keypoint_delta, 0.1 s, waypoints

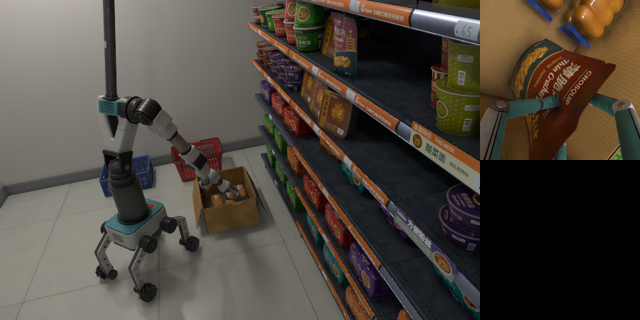R -172 1450 1944, 54 83 14, 80 -56 21, 15, tips 0 -8 199, 14 9 200, -14 9 200. Base. Camera 1614, -6 51 86, 99 12 0

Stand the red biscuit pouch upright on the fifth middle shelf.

R499480501514492501490508495t500506498i499499500m501499500 B500500501
